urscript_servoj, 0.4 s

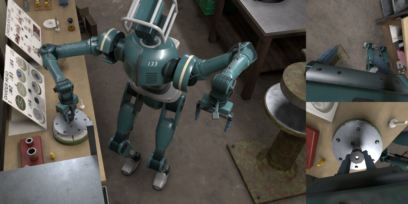R joints 72 60 -73 118 -97 96 150, 400 -253 107, 0 0 -100, -100 8 -1, 38. L joints 2 134 10 88 135 -100 6, 354 434 414, 0 0 -100, 0 -100 0, 110. Torso joints 379. Base. Camera 1233 567 1426, -62 -28 -73, -45 89 4
servoj([1.2643, 1.0515, -1.2708, 2.0553, -1.6947, 1.6670, 2.6245]) # right
rq_move(167) # right
servoj([0.0397, 2.3446, 0.1683, 1.5394, 2.3530, -1.7518, 0.0964]) # left
rq_move(0) # left
set_torso([0.379])
set_base([0.000, 0.000, 0.0000])

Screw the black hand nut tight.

servoj([1.2541, 1.0511, -1.2590, 2.0583, -1.6963, 1.6730, 2.8385]) # right
rq_move(255) # right
servoj([0.0415, 2.3442, 0.1677, 1.5403, 2.3528, -1.7521, 0.0966]) # left
set_base([0.000, 0.000, 0.0001])
